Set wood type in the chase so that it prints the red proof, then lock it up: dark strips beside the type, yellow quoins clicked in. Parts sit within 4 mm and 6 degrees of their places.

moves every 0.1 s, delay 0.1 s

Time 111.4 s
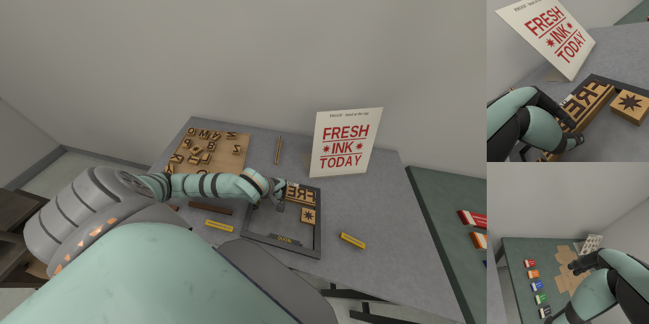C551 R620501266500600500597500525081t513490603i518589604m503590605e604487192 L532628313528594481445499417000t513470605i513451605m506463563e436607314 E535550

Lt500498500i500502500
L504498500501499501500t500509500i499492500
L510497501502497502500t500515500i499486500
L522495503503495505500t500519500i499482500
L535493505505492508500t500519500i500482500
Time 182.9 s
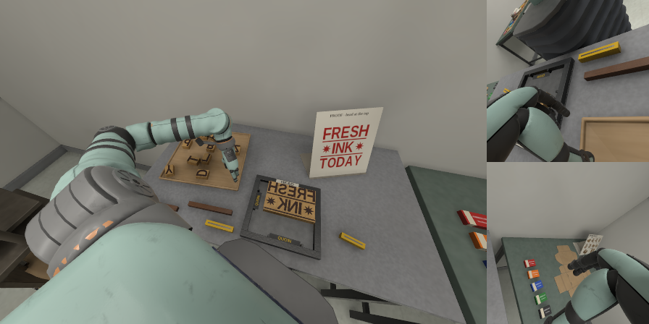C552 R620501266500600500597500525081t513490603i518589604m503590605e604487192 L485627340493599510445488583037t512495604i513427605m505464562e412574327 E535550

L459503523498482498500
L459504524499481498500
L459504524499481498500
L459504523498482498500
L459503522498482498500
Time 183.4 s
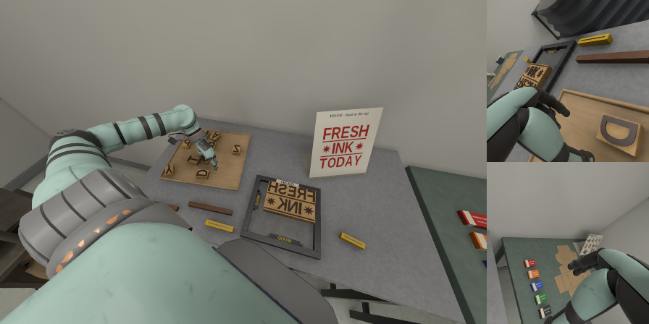C551 R620501266500600500597500525081t513490603i518589604m503590605e604487192 L462629354496600503419495559037t512495604i513427605m505464562e399567317 E535550

L462503521499483498500
L466503519500485499500
L475501514500489499500
L485500508500493499500
L493499503
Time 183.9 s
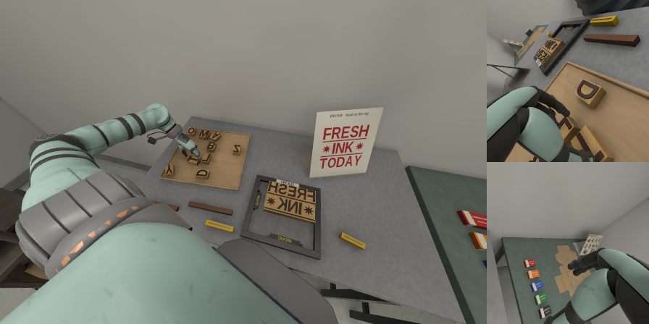C552 R620501266500600500597500525081t513490603i518589604m503590605e605487192 L443632365499600500405500533037t512495604i513427605m505464562e395566312 E535550

hold
hold
L501498498
L501499498
L501505497500499500500
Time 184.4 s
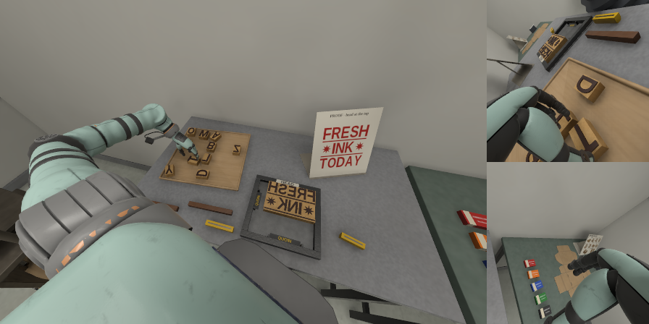C552 R620501266500600500597500525081t513490603i518589604m503590605e605487192 L441632366500600500405500530037t512495604i513427605m505464562e395567312 E535550

L502511497
L502512497
L501512498
L500509499
L500505499
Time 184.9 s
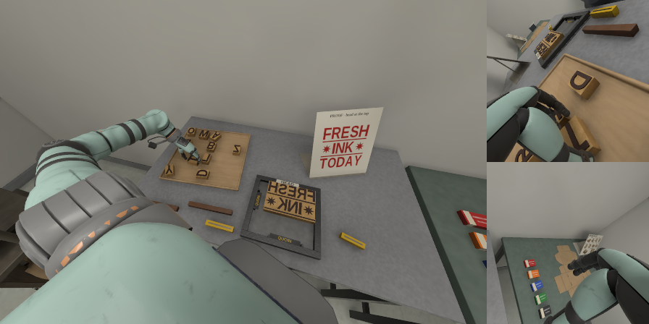C551 R620501266500600500597500525081t513490603i518589604m503590605e605487192 L442637365500600500404500529037t512495604i513427605m505464562e396571311 E535550

hold
hold
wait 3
L500497498
hold
hold
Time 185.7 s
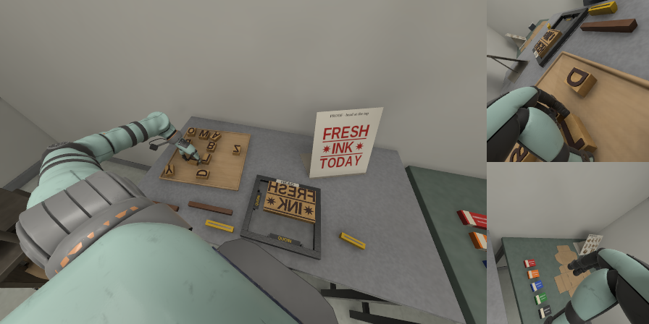C552 R620501266500600500597500525081t513490603i518589604m503590605e605487192 L442640365500600500404500529037t512495604i513427605m505464562e396572311 E535550

hold
Lt500495500i500505500
hold
Lt500495500i500505500
Lt500496500i500505500
Li500504500
Lt501490499i501510499m500500498
Lt501484498i501515498m500500497
Lt501484498i501516498
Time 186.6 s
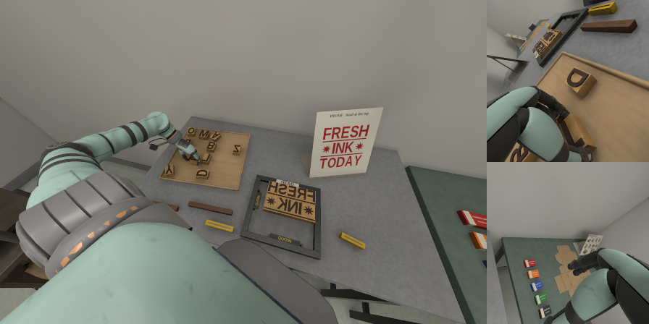C551 R620501266500600500597500525081t513490603i518589604m503590605e605487192 L442640365500600500404500529030t512490604i513432605m505464562e396572311 E535550

L501496499t501482497i501518497m500500497
L501493499
L500486498m500500497
L500479498
L505476495501502500500
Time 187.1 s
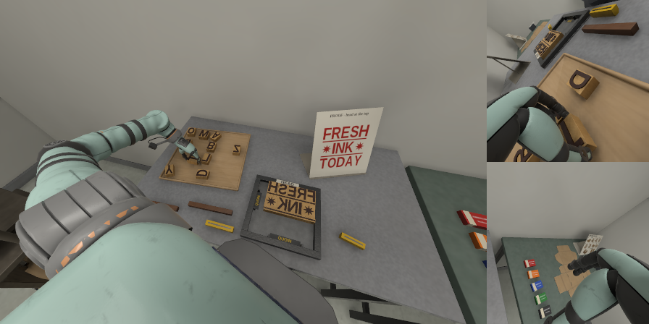C552 R620501266500600500597500525081t513490603i518589604m503590605e605487192 L442637365500600500404500529029t513489604i512432605m505464557e396570311 E535550

L513478490500505500500m500500498
L522482483500509500500
L532488476500513500500
L539493471500516500500m500499498
L542495469500517499500
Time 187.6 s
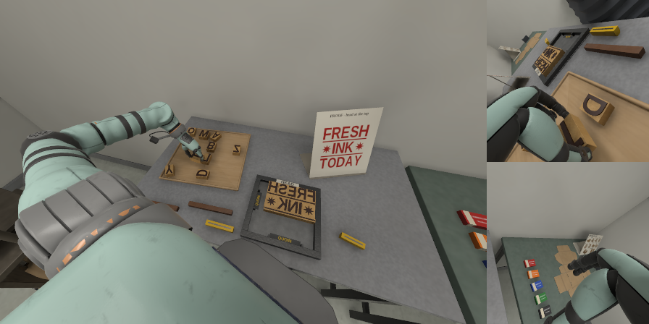C551 R620501266500600500597500525081t513490603i518589604m503590605e605487192 L451628358499600501409499542029t513489604i512432605m506464554e394564312 E535550

L543495469500518499500
L543495469499518500500
L543495468499518500500
L543495468500518499500
L543496468500517499500t500483497i503518497
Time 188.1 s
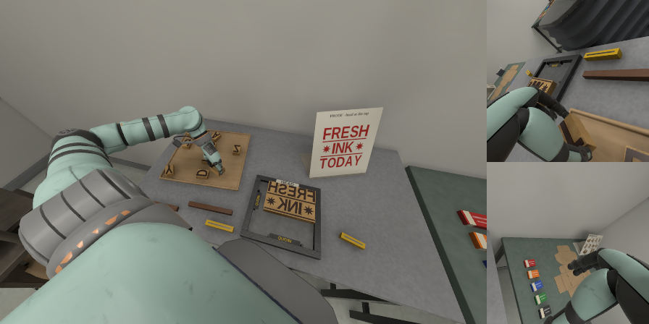C551 R620501266500600500597500525081t513490603i518589604m503590605e604487192 L474626342499600500428499569029t513489604i512432605m506463553e402569319 E535550

L543496468500517499500
L543496469500518499500
L542498469499518499500
L542501468499517500500
L542503469500517500500
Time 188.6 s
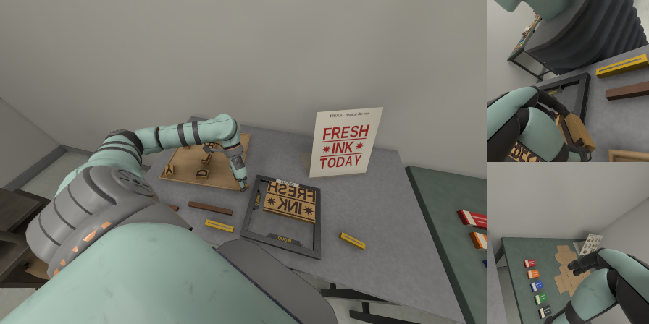C551 R620501266500600500597500525081t513490603i518589604m503590605e604487192 L498625325500600501455499589029t512489604i514432605m506463553e420579330 E535550

L542503469500517499500e552520509
L542503469500517499500e554519505
L542504469500517499500
L542504469500517499500
L541504469500517499500
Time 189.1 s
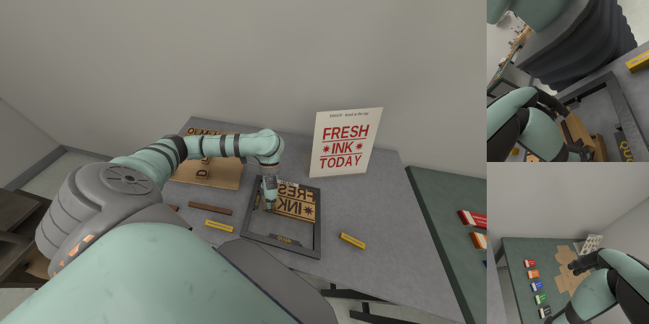C552 R620501266500600500597500525081t513490603i518589604m503590605e604487192 L519627310500600501484499599029t512489604i514432605m506463553e449589334 E535550

L541504469500517499500
L539504470500517499500t503483498
L537503472500516499500e552502482
L530502477500512499500
L519501484500508499500
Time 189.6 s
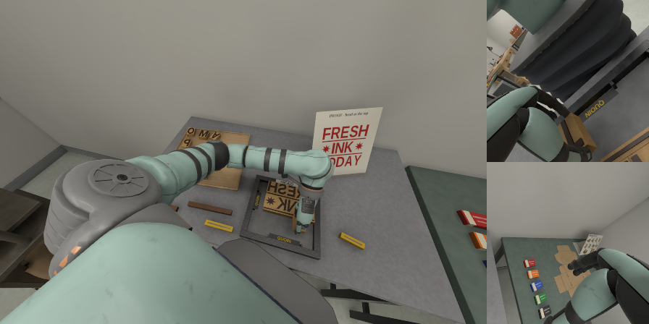C551 R620501266500600500597500525081t513490603i518589604m503590605e604487192 L544631292500600500520500598030t513490604i514433605m506463553e481590329 E535550

L509500492500504499500
L502499498
L499498500
hold
hold
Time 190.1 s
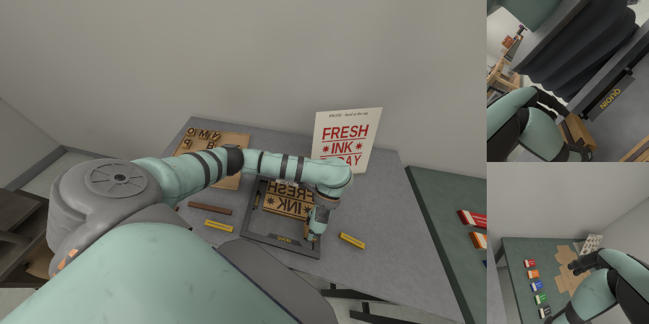C551 R620501266500600500597500525081t513490603i518589604m503590605e604487192 L549632287500600500527500596030t513490604i514433605m506463553e488590325 E535550

hold
hold
L498499501
hold
L498499500
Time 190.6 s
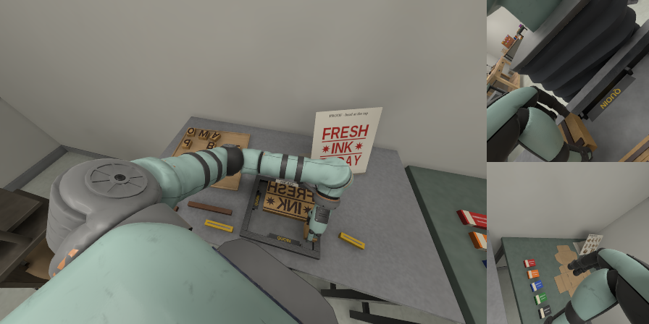C551 R620501266500600500597500525081t513490603i518589604m503590605e604487192 L549632287501600500527500596030t513490604i514433605m506463553e488590326 E535550

L498499500500501500500
hold
L499500499
L499505499
L498510500
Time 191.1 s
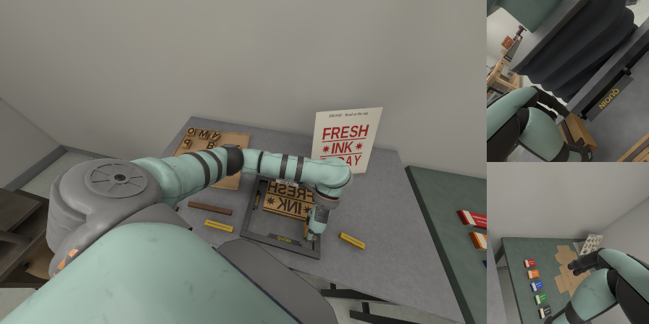C551 R620501266500600500597500525081t513490603i518589604m503590605e604487192 L549632287500600500528500596030t513490604i514433605m506463553e488590325 E535550

L498513500500501500500
L498514499
L499510499
L499506499
L500503499
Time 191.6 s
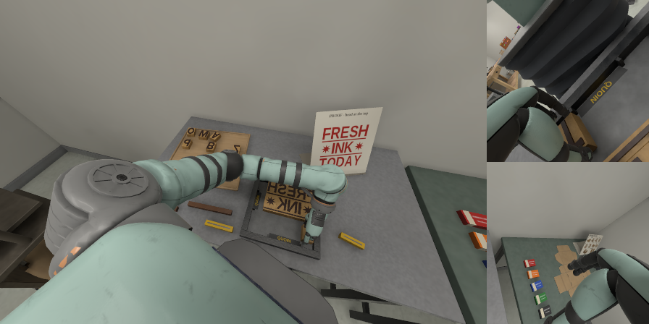C551 R620501266500600500597500525081t513490603i518589604m503590605e604487192 L549638287500600500529500596030t513490604i514433605m506463553e488593323 E535550

L502500499
hold
hold
hold
Lt500491499i500509499
Lt501500500i500501500
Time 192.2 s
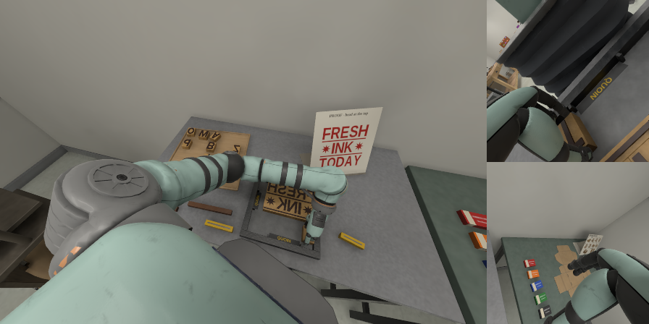C551 R620501266500600500597500525081t513490603i518589604m503590605e604487192 L550640287500600500529500596030t513490604i513432605m506463553e489594322 E535550

Lt500501500i500499500
Lt500501500i500498500
Lt500502500i500498500
Lt500502500i500498500
Lt500504500i500497500
Lt500502500m500501503
Lm500500505
Lm500500506
L500498499503500499500m500500505
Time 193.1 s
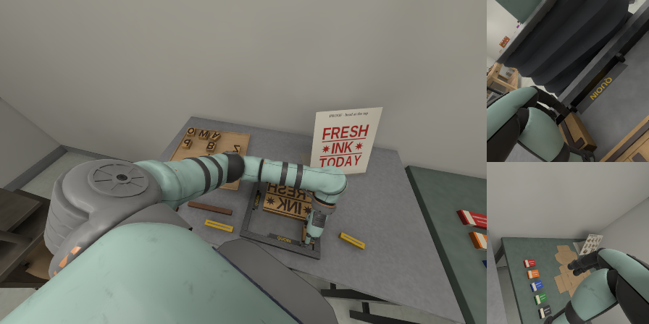C551 R620501266500600500597500525081t513490603i518589604m503590605e604487192 L550640287500600500529500596037t513495604i513427605m506463556e489594322 E535550

L502496498509500497500m500500504
L503494497513500496500t499500500m500500503
L503494497514500496500i499500500
L502496500511500497500
L502497507
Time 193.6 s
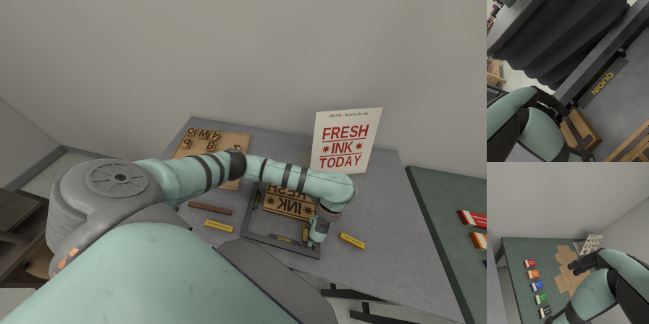C551 R620501266500600500597500525081t513490603i518589604m503590605e604487192 L552638287506598519528480594037t513495604i513427605m505463562e490592323 E535550

L502498511
L502499511
L501499508501500500500
hold
L499498500
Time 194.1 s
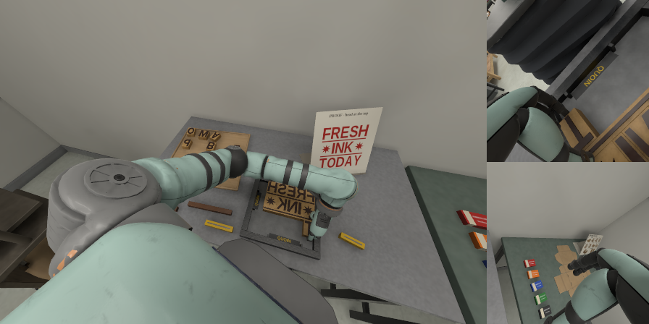C551 R620501266500600500597500525081t513490603i518589604m503590605e604487192 L554638291506597522528477593038t512495604i512427605m505463562e491590323 E535550

L498496497
L498491496e500501500
L498486498e500497502
L498487499e501494504
hold
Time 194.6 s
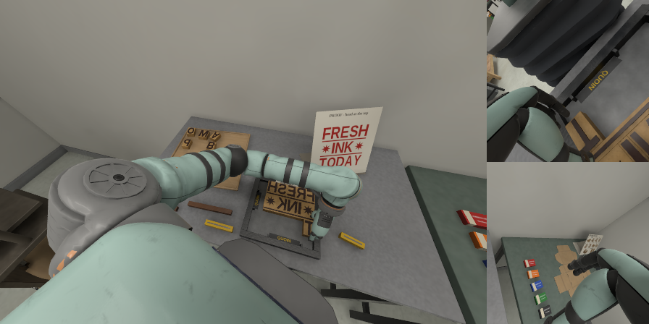C551 R620501266500600500597500525081t513490603i518589604m503590605e604487192 L553634291506597522528477593037t512495604i512427605m505463562e491589324 E535550

hold
L499498499
hold
L498497500
L497495501500499499500
L494492505499496499500
L489491511499491500500
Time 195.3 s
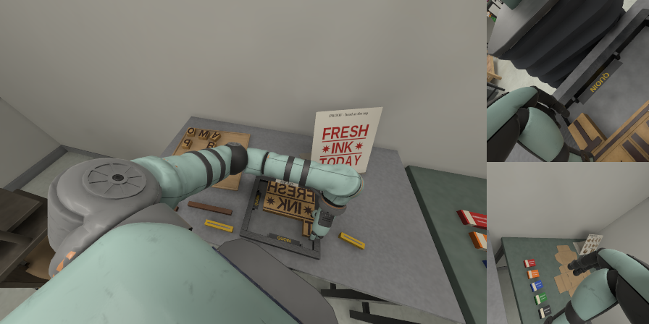C551 R620501266500600500597500525081t513490603i518589604m503590605e604487192 L553632291507597522528477593037t512495604i512427605m505463562e491588325 E535550

L483492516499487500500
L479495520499484500500
L476497523499482501500
L476497524499482501500
L476497523499482500500
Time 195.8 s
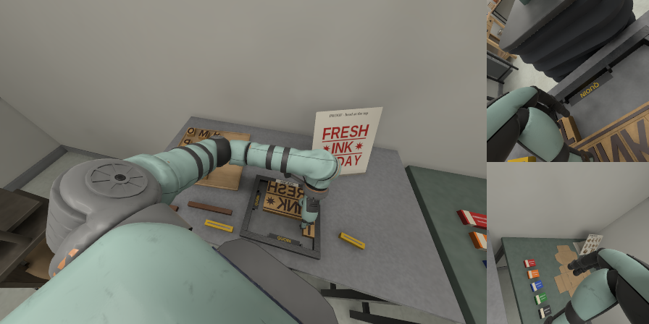C551 R620501266500600500597500525081t513490603i518589604m503590605e604487192 L544629300501598521503479598037t512495604i512427605m505463562e478587332 E535550

L476497523499481500500e463503506
L476497524498481500500
L476497524498482500500
L476497524499482500500
L477497523499481500500
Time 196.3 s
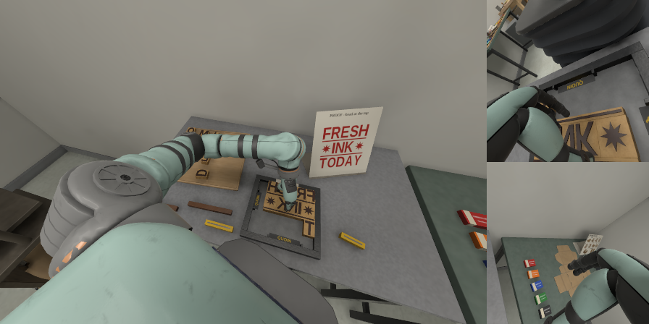C552 R620501266500600500597500525081t513490603i518589604m503590605e604487192 L531628313494598517468482593037t512495604i512427605m505463562e457587336 E535550

L477497523499481499500
L476497523499482499500
L476498524500482500500
L476497524500481500500e470496493
L477497523499482499500
